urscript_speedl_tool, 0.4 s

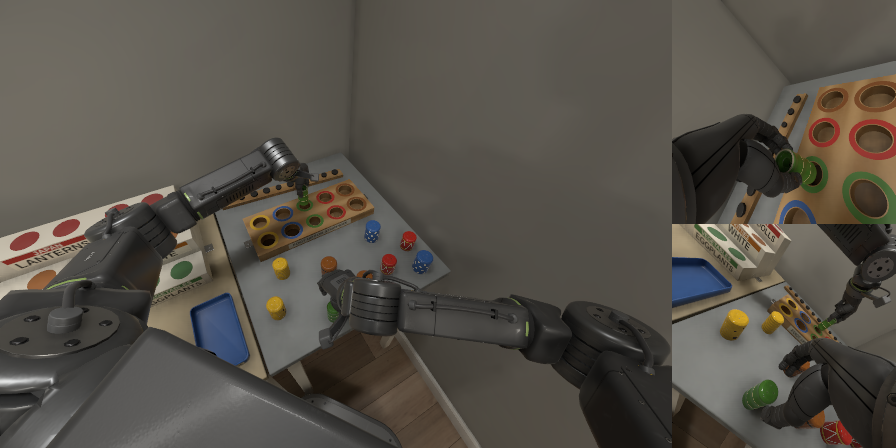R -4 531 219, 0 100 0, -50 1 87, 50, tips 13 8 104, 20 70 105, 6 70 105, -9 34 55, -18 32 50. L -97 522 554, 0 100 0, -16 0 -99, 25, tips 13 -20 104, 19 -57 105, 5 -57 105, -9 -36 47, -18 -35 43. Base. Head 22 51. Camera 618, 0 77 63, 100 0 0

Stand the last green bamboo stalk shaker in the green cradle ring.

speedl(in_tool([0.001, 0.001, 0.039, 0.00, 0.00, 0.00]), a=5) # right
rq_move(130) # right
set_thumb([0.000, 0.012, 0.000]) # right
set_index([0.000, -0.015, 0.000]) # right
set_middle([0.000, -0.012, 0.000]) # right
set_ring([0.000, 0.000, 0.000]) # right
set_little([0.000, 0.000, 0.000]) # right
speedl(in_tool([0.001, -0.001, 0.025, 0.02, -0.01, 0.00]), a=5) # left
rq_move(225) # left
set_thumb([0.000, 0.000, 0.000]) # left
set_index([0.000, 0.000, 0.000]) # left
set_middle([0.000, 0.000, 0.000]) # left
set_ring([0.000, 0.000, 0.000]) # left
set_little([0.000, 0.000, 0.000]) # left
set_base([0.000, 0.000, 0.000])
set_head([0.00, 0.00])
